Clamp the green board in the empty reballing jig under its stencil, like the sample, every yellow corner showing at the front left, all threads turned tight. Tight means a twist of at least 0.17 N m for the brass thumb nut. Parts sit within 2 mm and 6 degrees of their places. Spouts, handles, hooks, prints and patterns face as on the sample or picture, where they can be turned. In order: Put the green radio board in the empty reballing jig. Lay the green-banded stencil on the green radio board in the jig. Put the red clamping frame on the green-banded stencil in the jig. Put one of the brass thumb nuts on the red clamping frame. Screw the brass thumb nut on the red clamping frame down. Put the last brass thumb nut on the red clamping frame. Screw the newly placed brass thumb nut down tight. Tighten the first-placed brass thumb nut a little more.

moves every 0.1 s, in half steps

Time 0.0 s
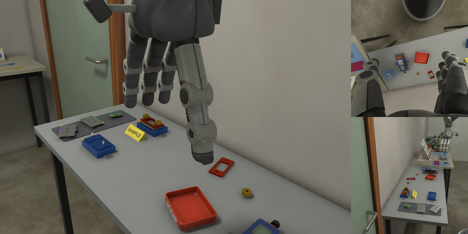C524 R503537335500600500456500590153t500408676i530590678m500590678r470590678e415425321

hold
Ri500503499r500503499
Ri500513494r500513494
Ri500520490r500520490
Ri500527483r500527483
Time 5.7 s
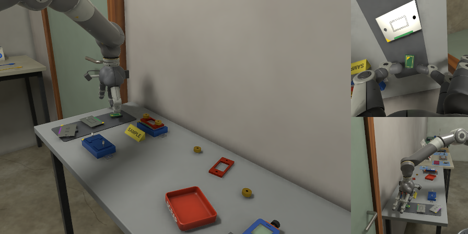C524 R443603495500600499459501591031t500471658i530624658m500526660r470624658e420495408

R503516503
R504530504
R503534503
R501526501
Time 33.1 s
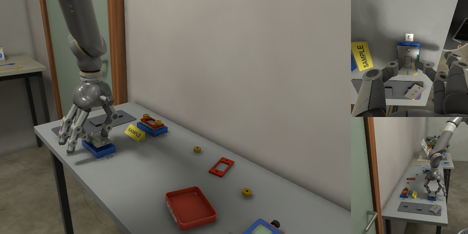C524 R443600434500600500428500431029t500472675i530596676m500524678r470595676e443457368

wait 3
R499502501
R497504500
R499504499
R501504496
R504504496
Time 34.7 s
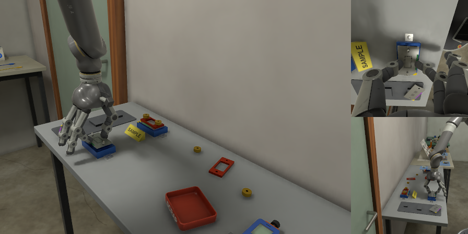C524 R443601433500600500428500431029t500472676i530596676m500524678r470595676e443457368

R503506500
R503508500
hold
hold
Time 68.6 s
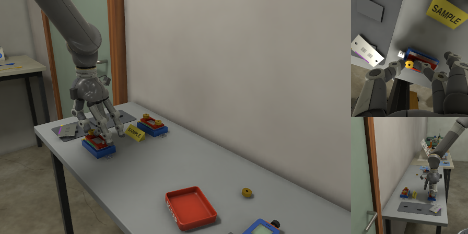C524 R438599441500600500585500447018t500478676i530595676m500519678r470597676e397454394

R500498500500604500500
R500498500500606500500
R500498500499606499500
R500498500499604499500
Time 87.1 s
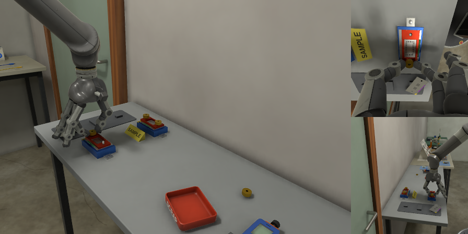C524 R437600441499600500426500433018t500478675i530595676m500519677r470603673e374465403

R500498500500496500500t500510496m500485494r500503499
R500498500500492500500t500501500m500499500r500501500
R501496499500490500500t500498500m500501500
R501498499500484500500t500497500m500502500
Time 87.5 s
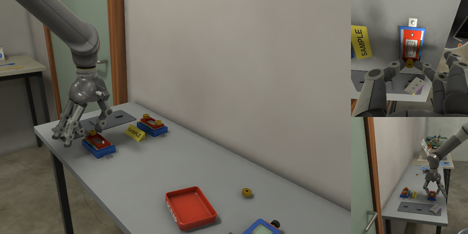C524 R438599441500600500431500428022t500477675i530595676m500522678r470603673e375464403

R500500500500468500500
R499500499500450500500i500502499m500501499r500502499
R501500499500426500500i500504498r500503498
R500500500500406500500i500505497r500504497
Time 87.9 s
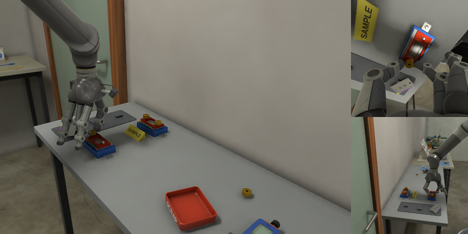C524 R438600441500600500462500407025t500475675i530596676m500523677r470604673e380461401

R500500500500396500500i500513493m500501500r500510493
R500498500500394500500t500499501i500517490r500512491
R500498500500394500500i500516490m500501501r500513490
R500500500500394500500i500514490r500511492
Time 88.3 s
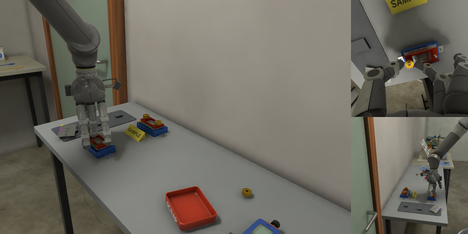C524 R438600441501600500551500414027t500474676i530615665m500524678r470617663e389456397

R499500499500396503500t500499500i500510492r500508494
R499500499500396503500i500507494r500505496
R501500499500394500500
R500498500500394500500i500502498r500501499
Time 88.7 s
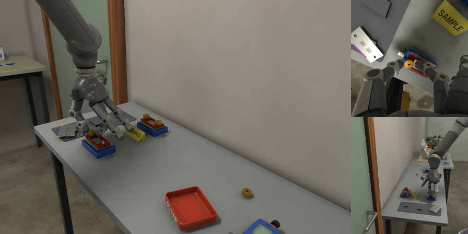C524 R438600441500600500598500479028t500473676i530624658m500524678r470624658e399453393

R500498500500396500500
R501500499500396500500i500501499
R500500500499396501500
R500500500499396501500
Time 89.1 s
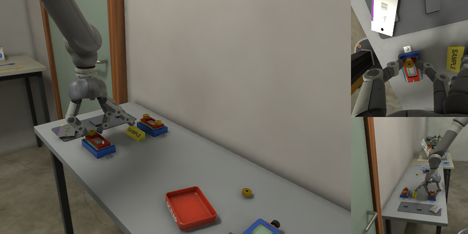C524 R438599441500600500582500557028t500473676i530624657m500524678r470624657e408452389

R500500500501394501500
R500500500501394501500
R501500499500396500500
R499500499499396501500
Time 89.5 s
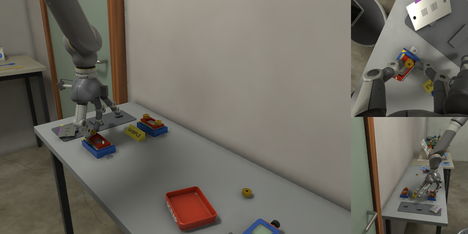C524 R438600441500600500515500599028t500473676i530624657m500524678r470624657e417452385

R499500499499396501500
R500500500500396500500
R500500500500394500500
R500500500500394500500
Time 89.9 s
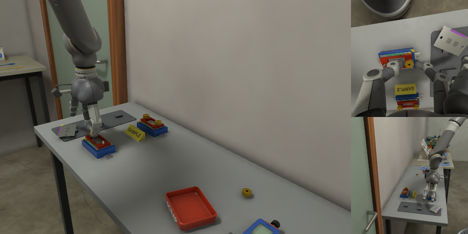C524 R437599441500600500437500578028t500473676i530624657m500524678r470624657e425453381

R501500499500396500500
R500500497500396500500
R500500500500396500500
R500500500500396500500
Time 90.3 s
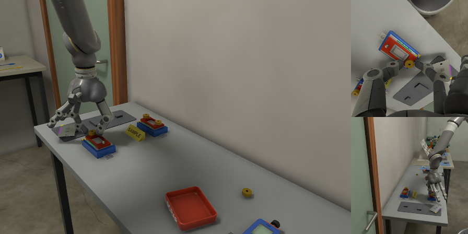C524 R438599441501600500400501508028t500473676i530624657m500524678r470624657e433455377

R500500500499396501500
R500500500499394501500
R500500500500394500500
R500500500501398501500
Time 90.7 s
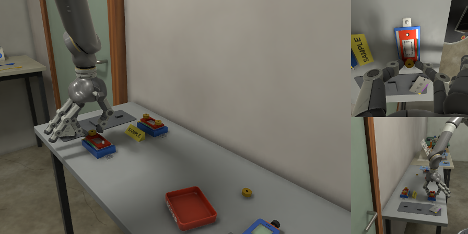C524 R437600441500600500420500440028t500473676i530624657m500524678r470624657e440459373

R500500500501414501500
R501500499500434500500
R500500500500464500500
R499500501500490500500
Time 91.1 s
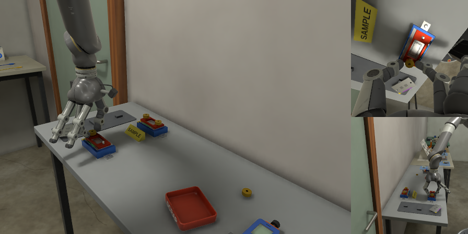C524 R437599441500600500459500409028t500473676i530624657m500524678r470624657e444461371

hold
hold
R501498499500504500500t500505500m500495500
R501498499500508500500
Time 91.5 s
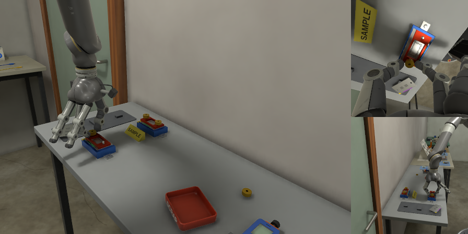C524 R438599441500600500458500409024t500475676i530624657m500522678r470624657e444461371

R499500499500512500500t500505500m500494500
R499500499500516500500t500501500m500499500
R500500500500530500500t500507497i500497503m500488495r500497502
R500500500500550500500t500515494i500494505m500476490r500493506
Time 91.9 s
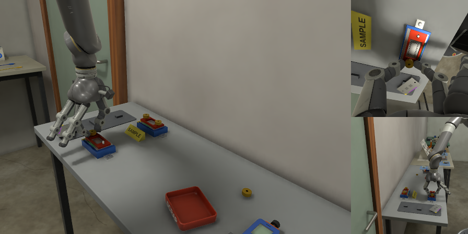C524 R438599441500600500441500419019t500477676i530623658m500520678r470622659e443460372

R500500500500576500500t500521491i500493506m500469485r500492506
R500500500500596500500i500492506r500492506
R499500501500604500500t500520492i500492506m500469486r500492506
R500498500500606500500i500492506r500492505
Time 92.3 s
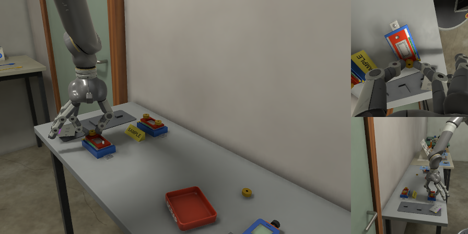C524 R437600441500600500402500480017t500479675i530614666m500519678r470613666e438457374

R500498500500606500500i500492505r500492505e461484521
R500500500499606499500i500492505m500469485r500492505
R500498500499606499500i500492505r500492505
R500498500500606500500i500492505r500492505
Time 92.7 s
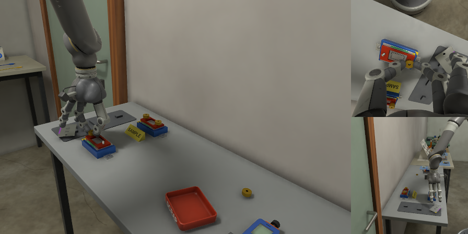C524 R437600441500600500419500558017t500479675i530604672m500519678r470603672e429454379

R500500500500604500500i500492504r500492504
R500498500500604500500
R501498501500606500500i500496502r500496502
R501500501500606500500i500497501r500497501
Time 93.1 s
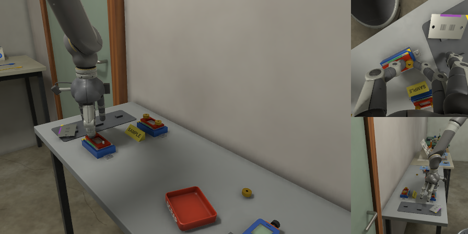C524 R437600441500600500477500597017t500479675i530597675m500519678r470596676e422453382

R501498499499604499500
R501498499499606499500
R501500499500606500500
R501498499501604499500
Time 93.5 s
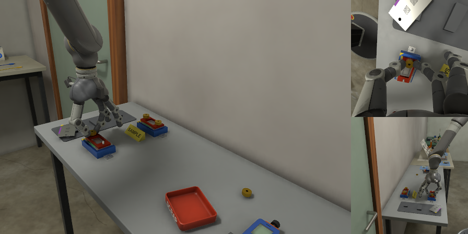C524 R437600441499600500564500577017t500479675i530595676m500519678r470594676e414452386

R501498499500604500500
R501498499500606500500
R501498499499606499500
R501498499499606499500
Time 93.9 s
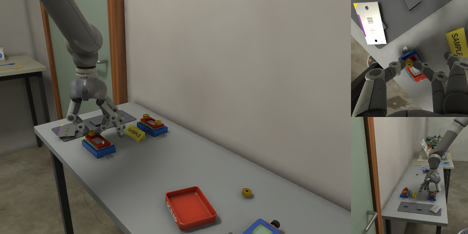C524 R438600441500600500600500506017t500478675i530595676m500519678r470594676e405452390

R501498499500606500500
R501498499501606499500
R500498497500604497500
R499498499499604499500
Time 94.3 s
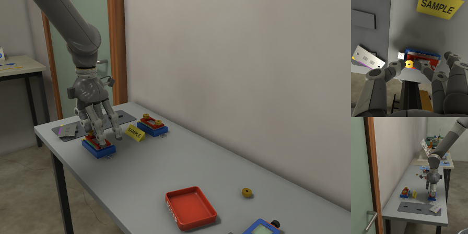C524 R438600441500600500579500439017t500478675i530595676m500518678r470594676e396454394

R500498500500606500500
R500498500500606500500
R499498499500606500500
R499498499499602499500
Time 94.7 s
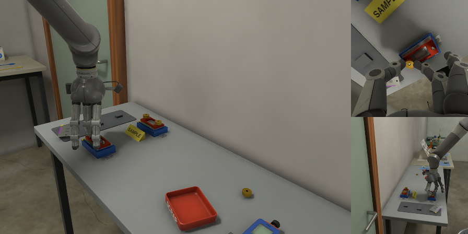C524 R438599441500600500500500400017t500479675i530595676m500519678r470594676e386458398

R500500500500486500500
hold
hold
hold
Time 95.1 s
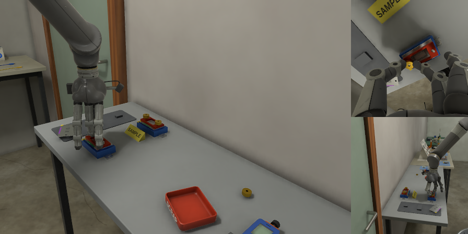C524 R439599441500600501515501401015t500480675i530595676m500518678r470594676e387457398

hold
R498482496t500514494m500475488
R508464491499496501500t500506498m500490496
R536462479499488501500t500496501m500505502
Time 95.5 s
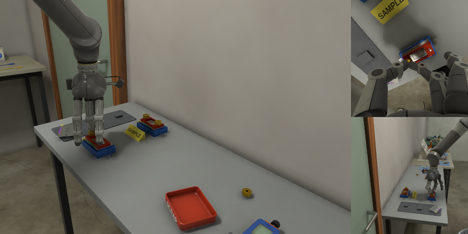C524 R440594440500600500517500401000t500486672i530595676m500507674r470594676e387455396

R573472464500478500500t500487503i500510495m500518505r500510495
R595488453500468500500t500486503i500517491m500518504r500517491
R605496448499458501500i500517490m500511501r500517491
R605500448499450501500t500494501i500516489r500516489
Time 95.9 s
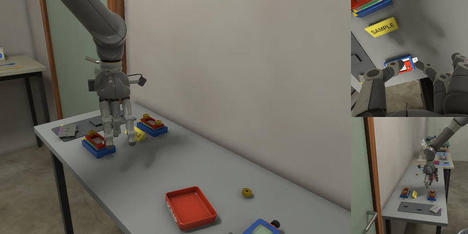C524 R461592430499600500543500410030t500473675i530611667m500526678r470611668e401453392

R606500447500446500500i500513490m500502500r500514489
R608500445500444500500t500498500i500510493r500511491
R606498447500442500500i500506495
R606500450501438499500
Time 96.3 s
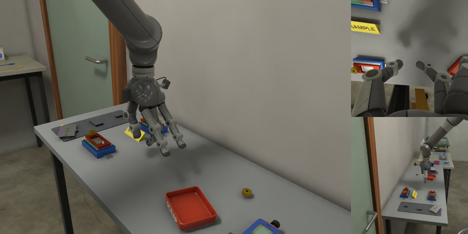C524 R485592418499600499578500437033t500471676i530623658m500527678r470623658e420454385

R606500450501438499500i500501499r500502499
R606500447500438500500
R606500447500438500500i500501499
R608500448500440500500
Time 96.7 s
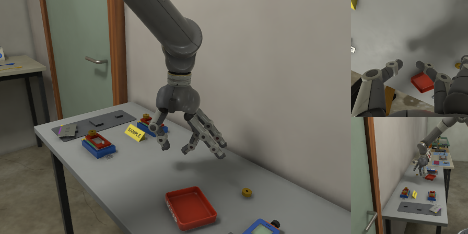C524 R509592406499600499598500481033t500471676i530624657m500527678r470625657e438459376

R606498447501442499500
R606500447501444499500
R605500448501448499500
R606500450501452499500
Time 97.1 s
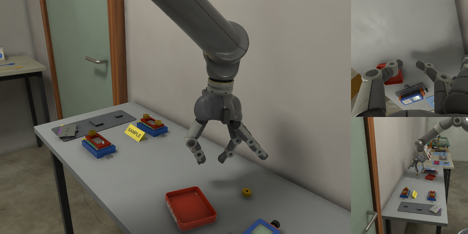C524 R533592395500600500597500523033t500471676i530625657m500527678r470625657e454468366

R604504450501458499500
R590520456500472500500
R571536466499486499500
R541544481500494497500
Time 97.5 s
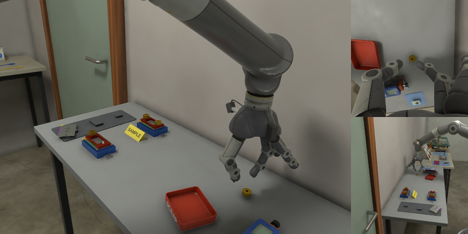C524 R551597386500600499591501540033t500471676i530625657m500527678r470625657e466485358

R515542493
R503524500
hold
hold
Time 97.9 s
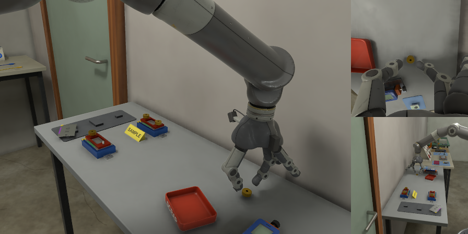C524 R552602385500600500591500541033t500471676i530625657m500527678r470625657e468490358

hold
R501516501
R504530501
R503532500501502501500
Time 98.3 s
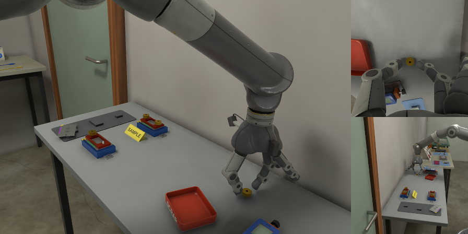C524 R553606385500600500591500541033t500471676i530625657m500527678r470625657e468492358

R501524499
R500514500500500500500
hold
hold
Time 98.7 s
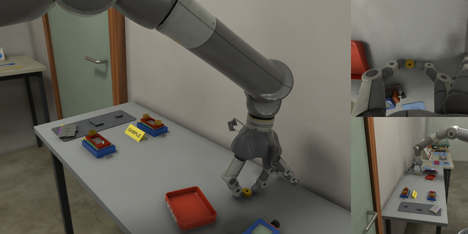C524 R553608385500600500592500540033t500471676i530625657m500527678r470625657e469495358

Rm500501500
Rt500504500m500496500
Rm500495500
Rt500504500
Rt500504500m500495500
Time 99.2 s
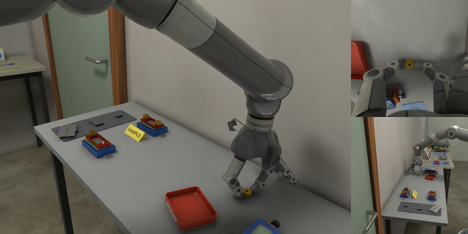C524 R553608385500600500592500540025t500474676i530625657m500523678r470625657e469495358

Rt500504500m500495500
Rt500504500m500495500
Rt500501500i500500501m500497499
Rt500503498i500497503m500493497r500498502
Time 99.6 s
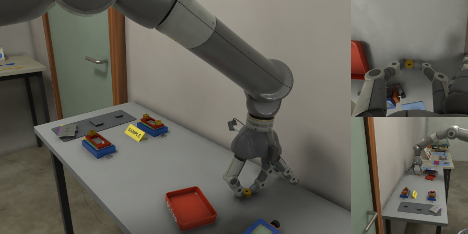C524 R553608385500600500592500540022t500476676i530625657m500521678r470625657e469495358

Rt500506497i500493506m500489495r500493506
Rt500507498i500493506m500489496r500491508
Rt500507498i500492506r500491507
R500496500i500492506r500492506
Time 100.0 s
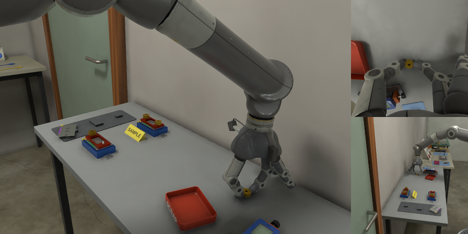C524 R553608385500600500592500540020t500476675i530617663m500519677r470616665e469495358

R500490500i500492506r500493505
R500482500i500492505
R500476500i500492505
R500466500i500492505r500501499
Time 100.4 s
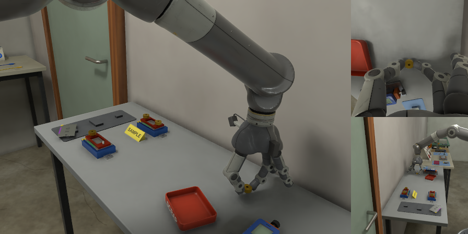C524 R553604385500600500592500540020t500477675i530606671m500519677r470606671e468493358

R500460500i500492505
R500474500i500493504
hold
R501500499
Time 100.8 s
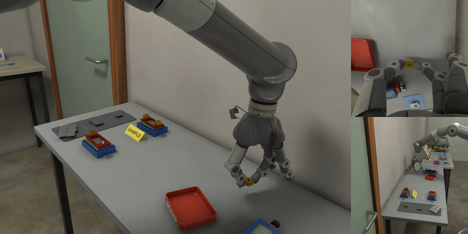C524 R553600386500600500592500540020t500477675i530599675m500519677r470603673e468489358

hold
hold
Ri500498500
R496490502
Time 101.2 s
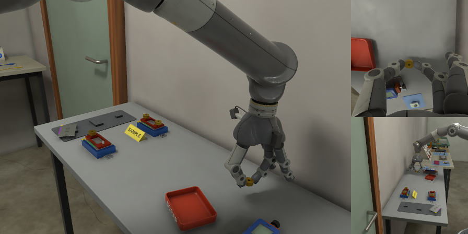C524 R553600385500600500592500540020t500477675i530597675m500519677r470603673e468489358

R490470504i500498501
R468460513500486500500
R436466527500460500500
R412480537500434500500
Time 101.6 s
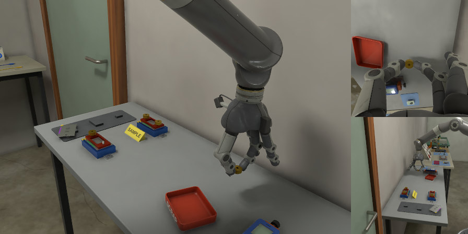C524 R543593390501600500581499559020t500477675i530596676m500519677r470603673e463478358

R402490539500414500500
R403498537499404501500
R409500537499404501500
R415500537499404501500
